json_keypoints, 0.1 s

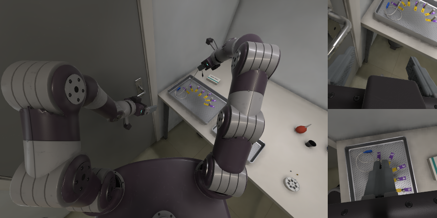R 626 -287 233, 48 29 -83, 59 -81 6, 1. L 432 38 189, 57 -52 -64, -63 -77 7, 94. Camera 14 -8 755, 55 -6 -83, -10 -99 0
{"right": {"points": [568.8, -321.7, 332.6, 620.2, -278.0, 232.8, 632.7, -295.1, 234.0]}, "left": {"points": [363.7, 100.0, 265.3, 396.0, -6.6, 192.8, 467.8, 81.6, 184.9]}}

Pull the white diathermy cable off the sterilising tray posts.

{"right": {"points": [537.8, -289.0, 341.5, 587.5, -244.9, 241.1, 599.6, -261.1, 242.0]}, "left": {"points": [363.3, 100.5, 265.2, 395.7, -6.1, 192.9, 467.6, 82.0, 185.0]}}
